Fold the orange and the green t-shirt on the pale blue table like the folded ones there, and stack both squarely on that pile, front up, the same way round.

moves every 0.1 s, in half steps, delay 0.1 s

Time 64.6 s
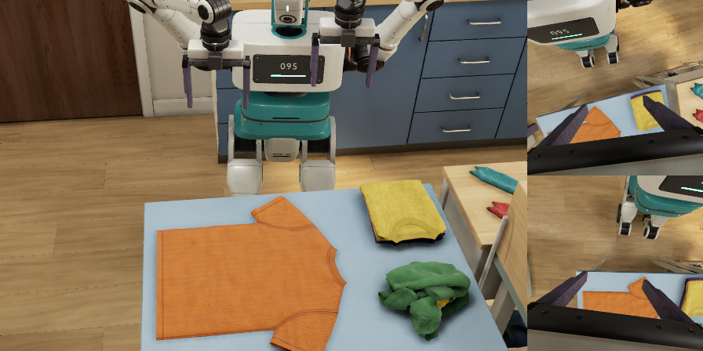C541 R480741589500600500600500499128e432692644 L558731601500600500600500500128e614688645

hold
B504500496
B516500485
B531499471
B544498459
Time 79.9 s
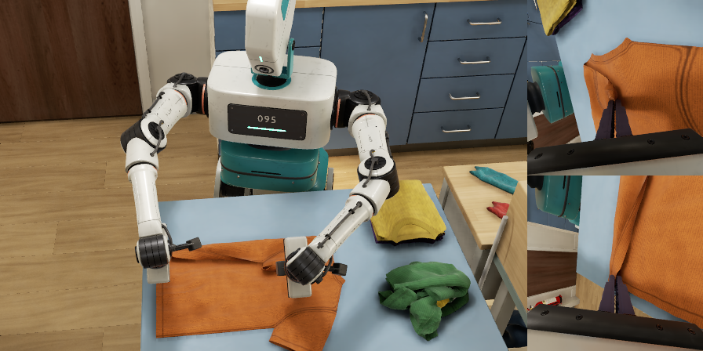C541 R447802518493577564509564424004e439736547 L524803509493577564509564424004e574745526

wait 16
R500502498496500499500 L501498496496500499500
R501500496492500498511 L500498492492500500510
R500496498490500498500 L501494494490500500500
R500494502490500500526e469476518 L500492498490500500525
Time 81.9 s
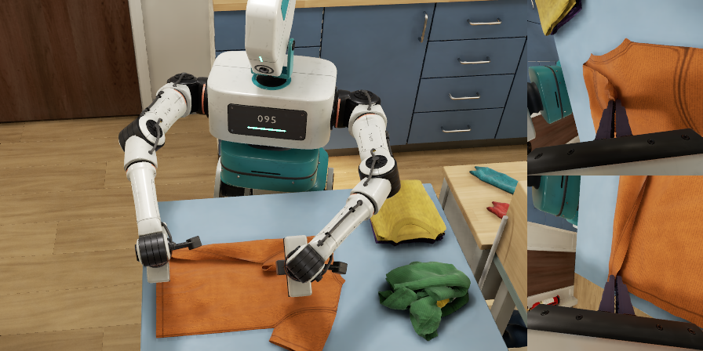C541 R447802517493578562509562422004e438734548 L524802508493579561509562422004e574744526

R499492504488500499500 L500492502490500498500
R499492504488500497500 L500494502488500497500
R500496502490500498500e472484516 L500496500488500499500
R500500500490500500500e472492514 L500498500490500500500
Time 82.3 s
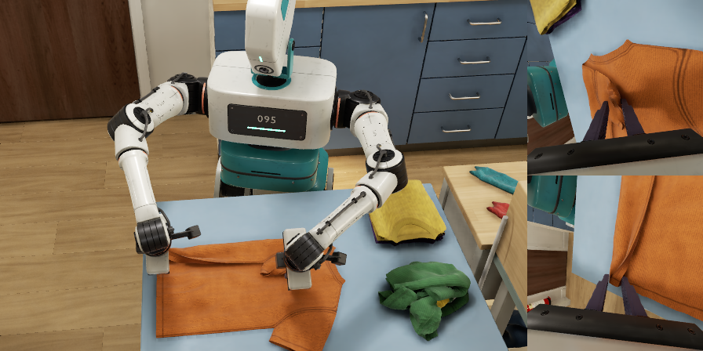C541 R447801518494584554510555417030e431728551 L525801508494584555510555417029e578740527

R500502498488500499500 L500500498490500500500
R501500496488500497500 L501502496488500499500
R501500494488500497500 L500502492488500499500e511480507
R500502492486500499500 L500500490486500499500
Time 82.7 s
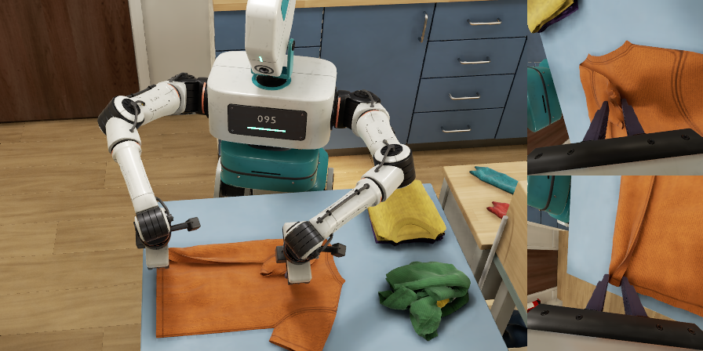C541 R447801517495588547510547412030e426726555 L525801507494588547510547412029e582737528

R501500486486500499500 L501500486486500499500
R503500480486500499500 L503500480486500499500
R503502476486500499500 L504502472486500497500
R504502474484500498500e488502506 L505502470486500497500
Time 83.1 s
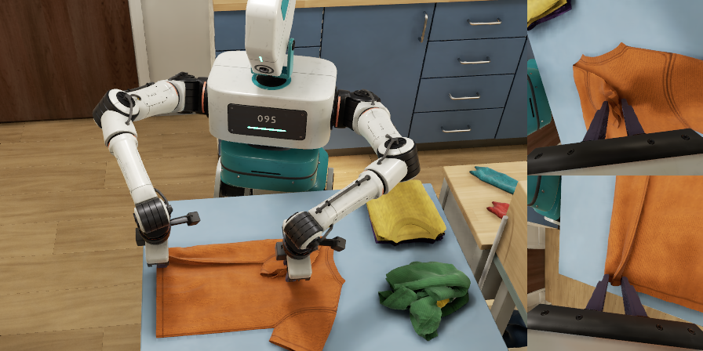C541 R448801514495593537511538408030e423723557 L525801504495593537510538408029e584733529

R503500470484500498500e485510503 L504502466484500498500
R503502470486500497500 L502500464486500499500
R501502480492500498500 L501500478492500500500
hold
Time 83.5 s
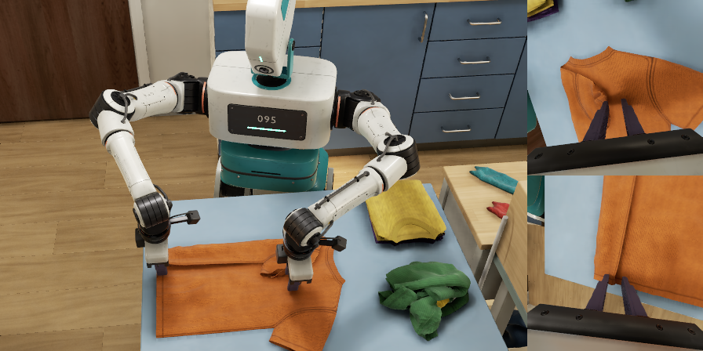C541 R449802508497596527511527404030e421724558 L526801497497596527511527404029e583732529

hold
hold
R500500500 L507488516490500498487
L511478533480500497477
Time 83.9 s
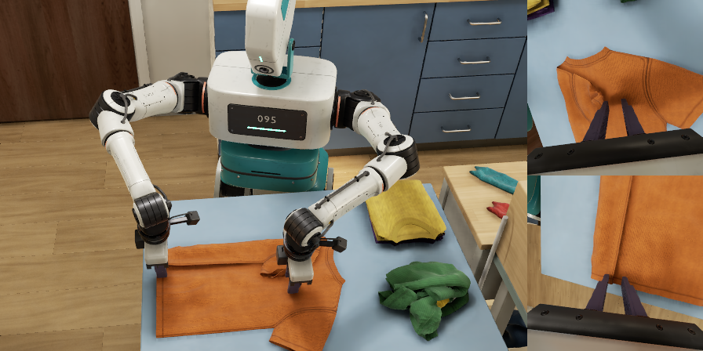C541 R449802507497597526511526404030e421724558 L526801496497597526511526404029e583732530

L509480541476500497500e549452528
L504488544478500497500
L501496551484500498500
L499504557488500499500
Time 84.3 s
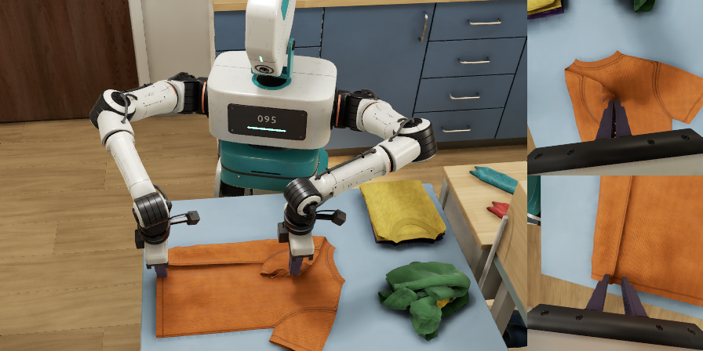C541 R449802507497597526511526404030e421724558 L527798504499600509511509401003e593723535

L498510555490500500500
L496512546492500498500
L498514528496500499500
L499518512
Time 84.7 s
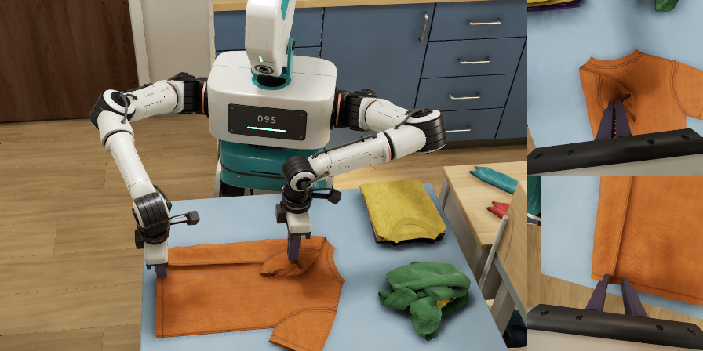C541 R449802507497597526511526404030e421724558 L527799516500600500512500401003e598720538

L502520502e498502498
L500518500
R500500500 L498510498
L500504492
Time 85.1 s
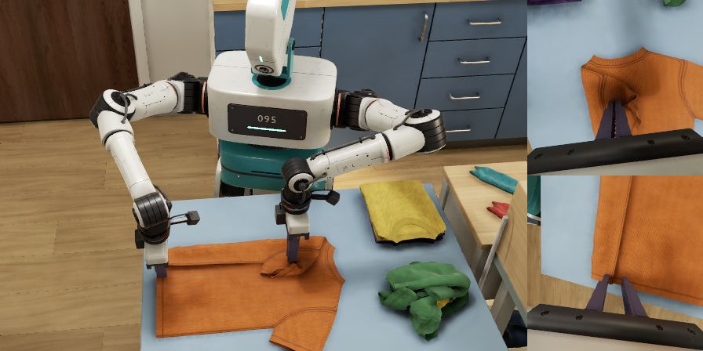C541 R449802507497597526511526404030e421724558 L527803517500600500512500401003e597720537

L502500482
L504500474
L504500466
L503500460
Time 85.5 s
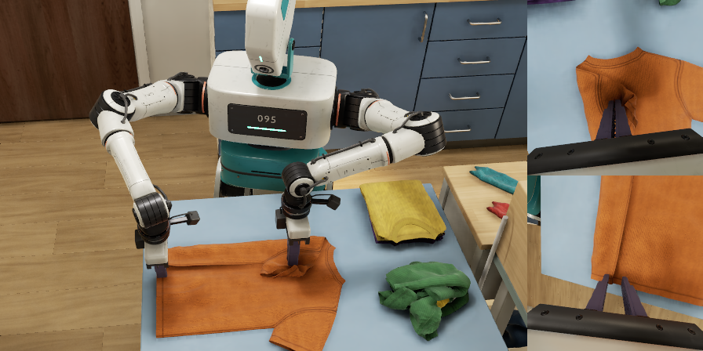C541 R449802507497597526511526404030e421724558 L527804514500600500512500401003e597721537

L504500456
L504502454
L505502452e487506495
L505500452e485504494
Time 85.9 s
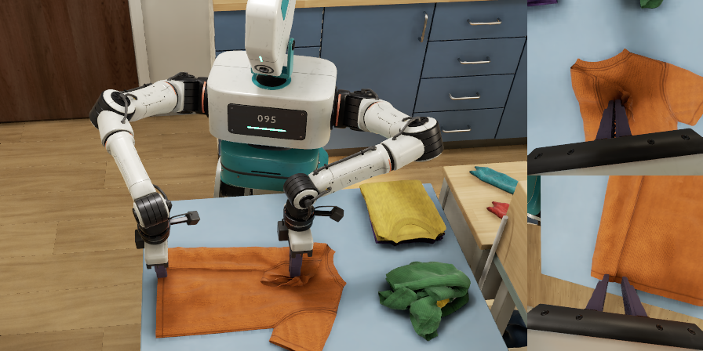C541 R449802507497597526511526404030e421724558 L528804504500600501512501401003e596724535

L504500454
L504500454
L504500458
L503498462
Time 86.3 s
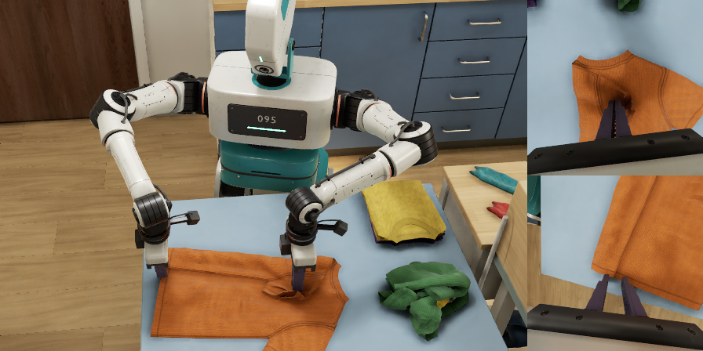C541 R449802507497597526511526404030e421724558 L529804494500600501512501401003e592726533

L502490466
L501480469
L498468471
L498462475
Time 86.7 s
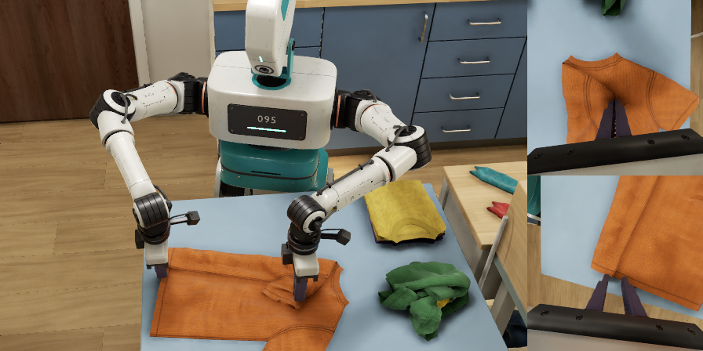C541 R449802507497597526511526404030e421724558 L530802486500600500512500401003e589727532

L499474485e487486503
hold
hold
L500502500
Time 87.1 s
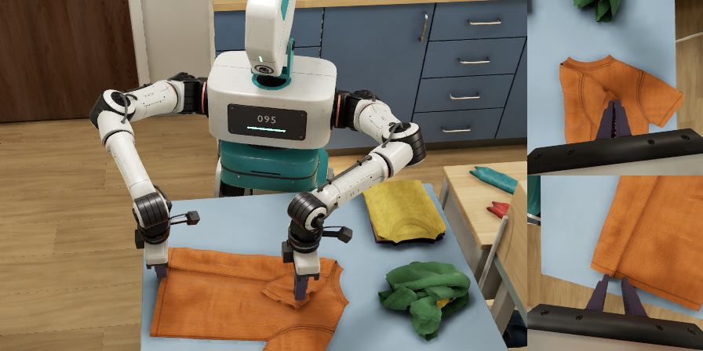C541 R449802507497597526511526404030e421724558 L530796483500600500512500401003e586725532

hold
hold
R508494508490500500495 L506502536
R517488516480500497489 L513502571
R522486521476500497500 L513502579
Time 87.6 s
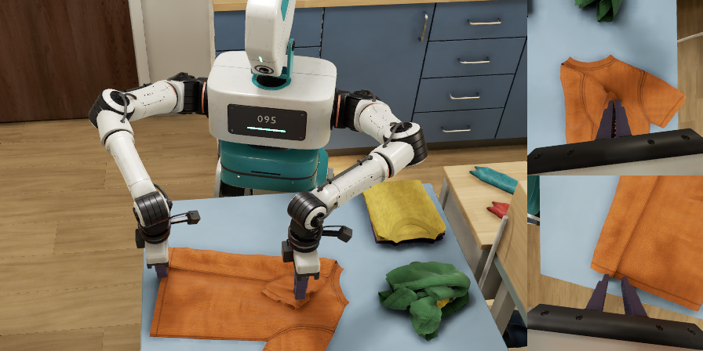C541 R449802508497597523512523403030e419723559 L530797486500600500512500401003e588725533

R522492521478500497489 L509506568e537482519
R520498521478500497500 L505510557
R519500523480500497487 L501512549
R519512525488502497500 L499522539
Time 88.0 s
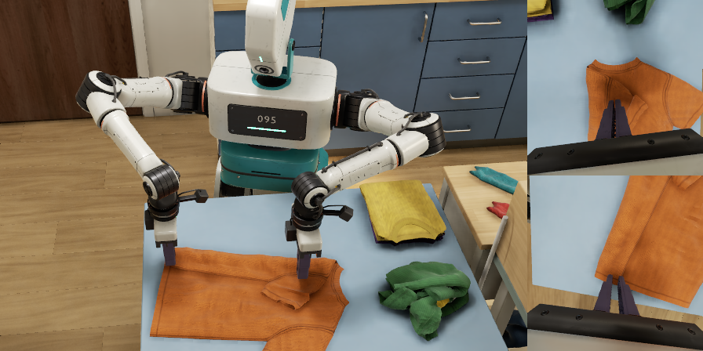C541 R454799512499600505512505401013e411717568 L532798501500600499512499401003e598721537

R519524523 L498530526
R511524513500500500500 L499526514
R503516505 L499516506
R500510502 L500508500
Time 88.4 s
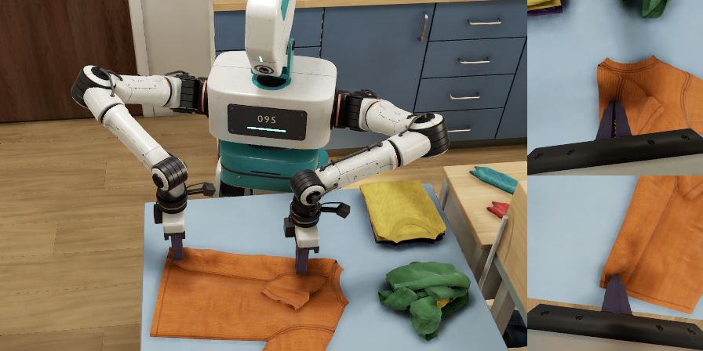C541 R458803517500600500511500401000e409716571 L532803507500600500512500401003e599723537

R500506500e504496499
L500502500
hold
hold
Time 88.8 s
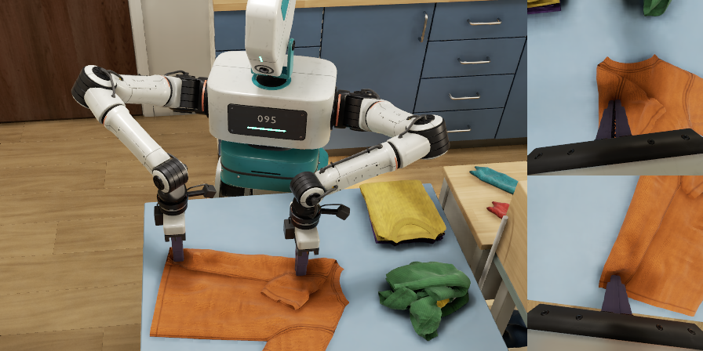C541 R458804517500600500511500401000e409716571 L532804507500600500512500401003e599723537

hold
L500500508
L500500518
L499500522
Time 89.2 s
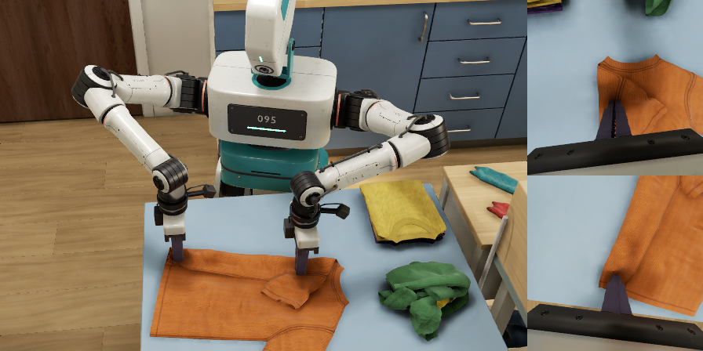C541 R458804517500600500511500401000e409716571 L532804509500600500512500401003e600723537

L499500522
L499500522
L499500524
L499500524e503490507
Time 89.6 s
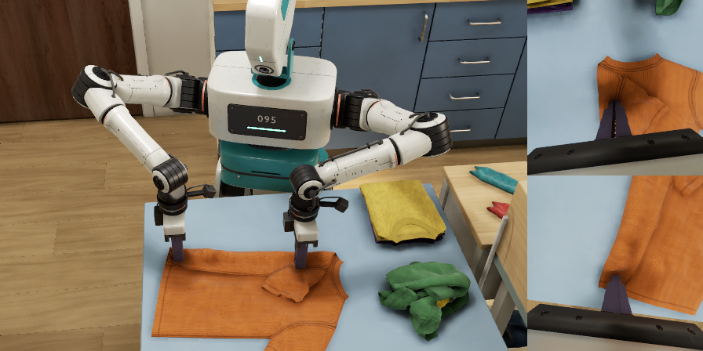C541 R458804517500600500511500401000e409716571 L531804514500600500512500401003e601722538

L499502520
L501502513
hold
hold
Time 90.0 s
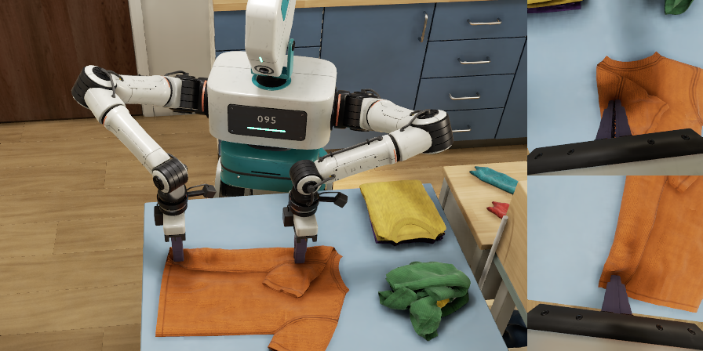C541 R458804517500600500511500401000e409716571 L531804517500600500512500401003e602721539

L500500500
R501502506 L500500510
R502502525 L500500535
R503502540 L502500554
R505500542 L504500556
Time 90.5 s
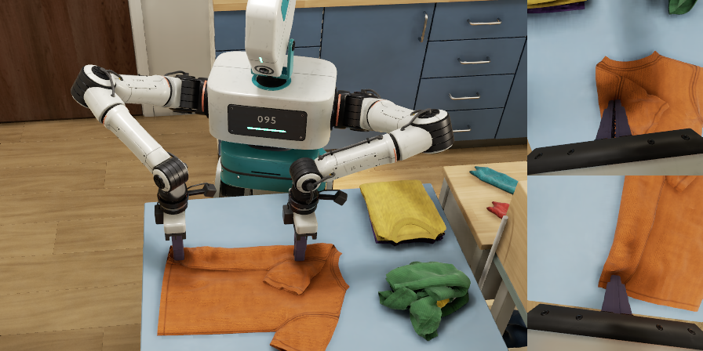C541 R458804519500600500511500401000e408716572 L531804521500600500512500401003e602721539

R504502538 L503502550e506486510
R505502534 L502502544
R503502530 L503500542
R504502526 L504500536
